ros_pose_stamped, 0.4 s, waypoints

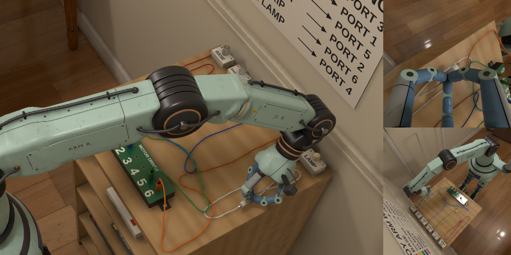R 515 -182 45, -50 -6 -86, -50 83 23, 4, tips 0 -9 132, 10 6 130, -8 6 133. Base. Camera -89 -635 1249, 39 46 -80, 84 -53 11
pose: {position: {x: 0.5150, y: -0.1821, z: 0.0447}, orientation: {x: 0.285, y: -0.922, z: -0.047, w: 0.259}}
gripper: {position: 0.0042}
thumb: {thumb_x: 0.0000, thumb_y: -0.0093, thumb_z: 0.1325}
index: {index_x: 0.0099, index_y: 0.0056, index_z: 0.1300}
middle: {middle_x: -0.0078, middle_y: 0.0058, middle_z: 0.1325}
base: {forward: 0.0000, left: 0.0000, turn_left: 0.000}

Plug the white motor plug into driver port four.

pose: {position: {x: 0.4967, y: -0.1598, z: 0.0970}, orientation: {x: 0.213, y: -0.963, z: 0.010, w: 0.166}}
gripper: {position: 0.0000}
thumb: {thumb_x: 0.0000, thumb_y: -0.0043, thumb_z: 0.1294}
index: {index_x: 0.0073, index_y: 0.0041, index_z: 0.1290}
middle: {middle_x: -0.0018, middle_y: 0.0008, middle_z: 0.1280}
